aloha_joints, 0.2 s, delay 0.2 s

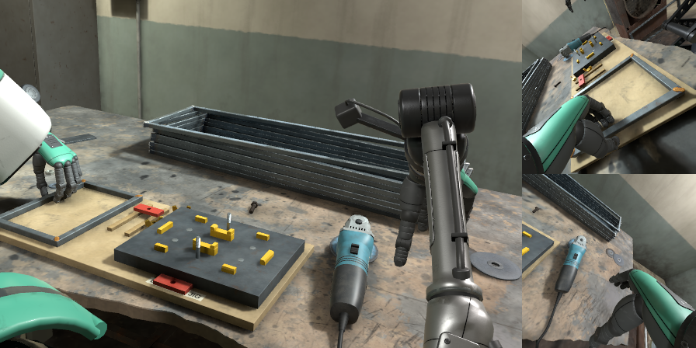R joints 108 66 -51 96 76 -91 23, 608 -347 204, 0 2 -100, 100 5 0, 96, tips 15 -12 123, 21 106 124, 4 106 125, -13 107 122, -28 104 102. L joints 143 60 -139 56 150 -87 -92, 573 458 33, -8 2 -100, -21 98 4, 25, tips 15 -26 125, 21 -67 126, 4 -66 125, -12 -68 122, -28 -70 109. Torso joints 74. Base. Camera 6 -509 500, 77 53 -35, 59 -80 7
[2.498, 1.045, -2.421, 0.975, 2.612, -1.511, -1.614, 0.26, 0.015, -0.026, 0.125, 0.021, -0.067, 0.126, 0.004, -0.066, 0.125, -0.012, -0.068, 0.122, -0.028, -0.070, 0.109, 1.884, 1.149, -0.889, 1.675, 1.335, -1.589, 0.398, 1.00, 0.015, -0.012, 0.123, 0.021, 0.106, 0.124, 0.004, 0.106, 0.125, -0.013, 0.107, 0.122, -0.028, 0.104, 0.102, 0.074, 0.000, 0.000, 0.000]

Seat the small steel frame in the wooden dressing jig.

[2.500, 1.044, -2.419, 0.971, 2.607, -1.516, -1.609, 0.24, 0.015, -0.029, 0.125, 0.021, -0.064, 0.126, 0.004, -0.066, 0.125, -0.012, -0.066, 0.122, -0.028, -0.068, 0.109, 1.885, 1.148, -0.889, 1.675, 1.334, -1.590, 0.398, 1.00, 0.015, -0.012, 0.123, 0.021, 0.106, 0.124, 0.004, 0.106, 0.125, -0.013, 0.107, 0.122, -0.028, 0.104, 0.102, 0.074, 0.000, 0.000, 0.000]
